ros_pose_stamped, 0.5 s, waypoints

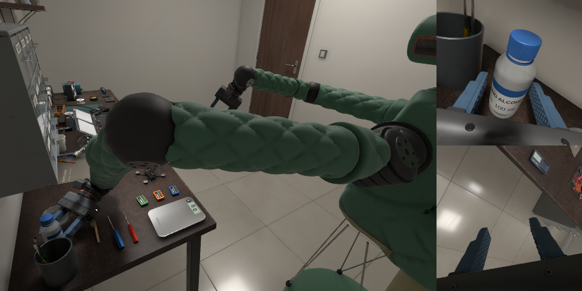R 700 313 248, 39 34 -85, 56 65 52, 56. L 501 965 45, -53 78 -34, 82 57 0, 60. Camera -87 846 586, 72 -51 -46, -55 -83 7
right_pose: {position: {x: 0.6995, y: 0.3132, z: 0.2485}, orientation: {x: 0.343, y: 0.899, z: 0.239, w: 0.128}}
right_gripper: {position: 0.0559}
left_pose: {position: {x: 0.5008, y: 0.9651, z: 0.0454}, orientation: {x: -0.382, y: -0.724, z: -0.267, w: 0.509}}
left_gripper: {position: 0.0597}

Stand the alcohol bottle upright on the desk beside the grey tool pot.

right_pose: {position: {x: 0.6997, y: 0.3128, z: 0.2485}, orientation: {x: 0.343, y: 0.899, z: 0.239, w: 0.128}}
left_pose: {position: {x: 0.5445, y: 0.9009, z: 0.0898}, orientation: {x: -0.382, y: -0.724, z: -0.267, w: 0.509}}
left_gripper: {position: 0.0637}
